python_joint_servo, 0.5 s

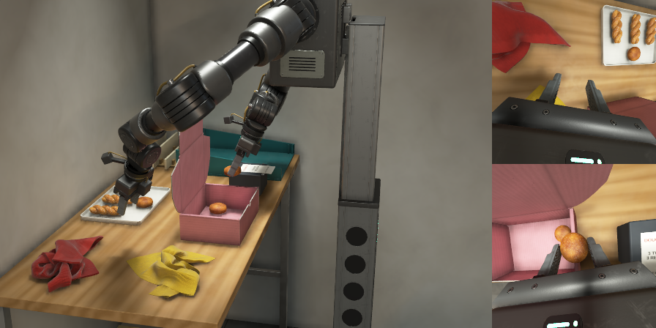R joints 23 17 -89 120 -14 -100 -82, 280 -21 134, 44 7 -90, 10 -99 -3, 50. L joints 51 59 -87 101 -32 -19 -80, 493 324 136, 36 -31 -88, -29 -93 21, 48. Torso joints 945. Base. Camera -165 1893 828, 19 -93 -33, -98 -20 0
right.servo_j([0.405, 0.299, -1.550, 2.101, -0.252, -1.738, -1.424])
right.gripper.move(0.050)
left.servo_j([0.895, 1.024, -1.520, 1.761, -0.563, -0.328, -1.394])
left.gripper.move(0.048)
torso.move(0.945)
base.move(0.000, 0.000, 0.000)

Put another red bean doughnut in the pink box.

right.servo_j([0.314, -0.008, -1.541, 1.837, -0.237, -1.825, -1.427])
left.servo_j([0.949, 0.681, -1.516, 1.551, -0.641, -0.558, -1.166])
